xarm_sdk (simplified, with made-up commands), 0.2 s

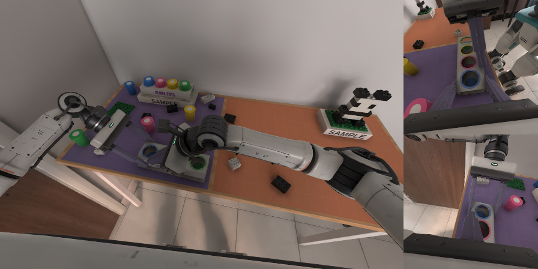R 378 187 56, 7 71 -70, 100 -9 0, 0. L 421 220 24, -10 -70 -71, -99 15 -1, 76. Base. Camera 145 7 502, 62 6 -78, 10 -100 0
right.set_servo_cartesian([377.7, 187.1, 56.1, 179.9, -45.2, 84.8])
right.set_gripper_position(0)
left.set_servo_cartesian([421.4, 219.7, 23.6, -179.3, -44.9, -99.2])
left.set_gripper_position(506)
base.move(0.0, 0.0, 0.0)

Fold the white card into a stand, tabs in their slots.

right.set_servo_cartesian([378.6, 186.9, 54.1, 179.9, -44.8, 84.7])
left.set_servo_cartesian([421.3, 219.9, 24.1, -179.8, -44.8, -98.9])
left.set_gripper_position(446)
